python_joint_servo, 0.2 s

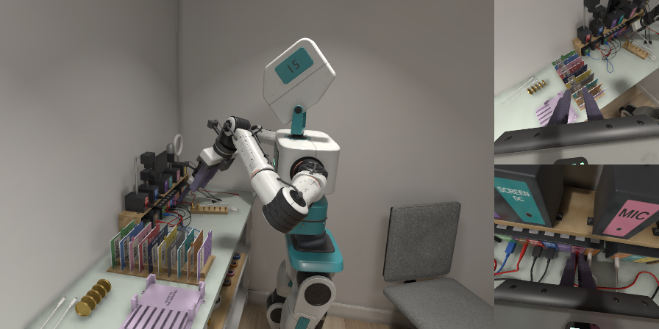R joints 86 62 -116 86 58 -35 55, 602 -439 37, 56 -8 -82, -15 -99 0, 8. L joints 97 72 -59 130 101 -85 27, 409 212 370, 47 -33 -82, -57 -82 0, 30. Torso joints 393. Base. Camera 255 1263 767, 0 -96 -29, -100 -1 5
right.servo_j([1.507, 1.081, -2.029, 1.496, 1.018, -0.604, 0.961])
right.gripper.move(0.008)
left.servo_j([1.694, 1.258, -1.033, 2.272, 1.762, -1.488, 0.473])
left.gripper.move(0.030)
torso.move(0.393)
base.move(0.000, 0.000, 0.000)

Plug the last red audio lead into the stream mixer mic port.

right.servo_j([1.509, 1.087, -2.031, 1.507, 1.013, -0.609, 0.966])
right.gripper.move(0.000)
left.servo_j([1.694, 1.261, -1.033, 2.276, 1.763, -1.487, 0.474])
